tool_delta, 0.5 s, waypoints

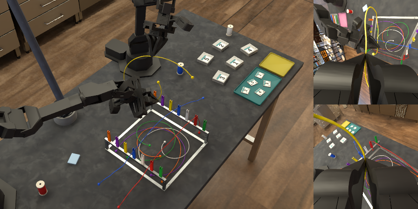R 21 976 931, 69 63 34, 21 28 -94, 0. L 11 806 993, -21 82 -54, 53 55 64, 1. Camera 1231, 2 73 68, 100 -3 0

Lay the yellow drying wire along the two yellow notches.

R489516476494491548500 L495535502493498469499
